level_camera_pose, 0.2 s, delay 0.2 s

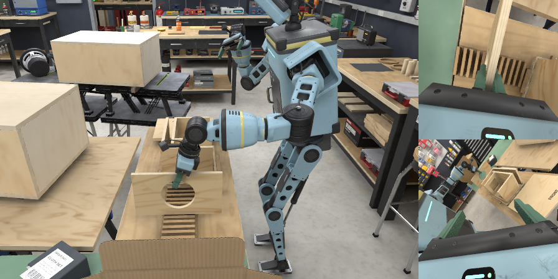R 104 390 1707, -28 38 -88, -78 45 44, 110. L -112 634 885, -35 94 -2, -4 0 100, 12. Base. Camera 1606, 0 47 88, 100 0 0
R526598677472538412422545544110 L472658471465594498496500600012 B500500500

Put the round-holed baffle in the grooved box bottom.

L472633471465594498496501600000
